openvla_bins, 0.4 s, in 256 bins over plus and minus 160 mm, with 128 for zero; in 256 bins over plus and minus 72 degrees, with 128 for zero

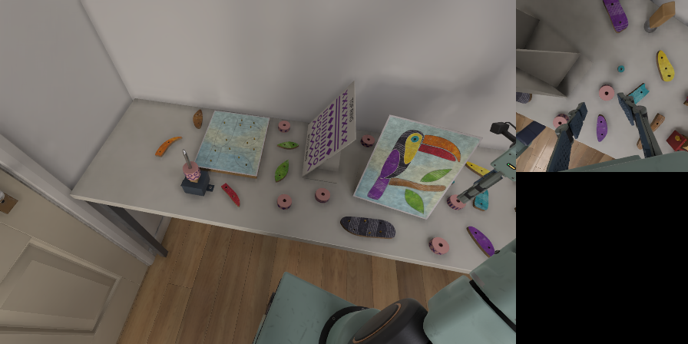R 603 49 710, -1 55 84, 84 -45 31, 70. Base. Camera 721, 0 -55 -84

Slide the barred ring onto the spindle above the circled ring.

136 147 161 128 125 123 130 128 128 128
